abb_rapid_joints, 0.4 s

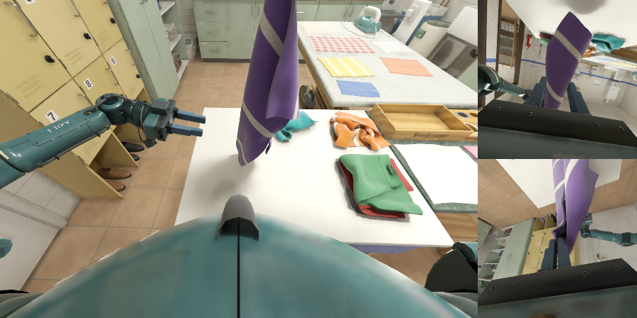R joints 120 38 -74 91 -67 84 -13, 463 -77 1317, 34 51 -79, -93 29 -22, 4. L joints 56 54 -64 95 -34 57 -83, 461 103 1025, -4 -98 -22, 100 -4 0, 40. Torso joints 412. Base. Head 0 52. Camera 105 0 1333, 62 0 -78, 0 -100 0
T_ROB_R: MoveAbsJ [119.6,37.6,-74.1,91.2,-67.2,84.1,-13.3], vmax, fine, tool0;
T_ROB_R: g_MoveTo 4.2;
T_ROB_L: MoveAbsJ [55.6,54.0,-63.9,94.8,-33.7,56.6,-83.2], vmax, fine, tool0;
T_ROB_L: g_MoveTo 40.5;
Set_torso [411.6];
Set_base [0.0,0.0,0.0];
Set_head [-0.1,51.6];

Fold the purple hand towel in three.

T_ROB_R: MoveAbsJ [125.9,32.9,-79.0,91.0,-71.3,90.2,-2.5], vmax, fine, tool0;
T_ROB_R: g_MoveTo 0.0;
T_ROB_L: MoveAbsJ [55.7,54.0,-64.0,94.8,-33.7,56.6,-83.1], vmax, fine, tool0;
Set_base [-0.1,-0.2,0.0];
